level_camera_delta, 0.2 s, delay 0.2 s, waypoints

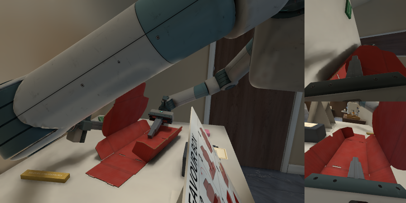R -2 374 868, -39 42 -82, -90 -1 43, 0. L -180 292 761, 54 37 76, 22 -93 29, 0. Base. Camera 393, 0 23 97, 100 -2 0

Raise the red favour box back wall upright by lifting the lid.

R505520500504500496500 L534493489498498501500 B500500499
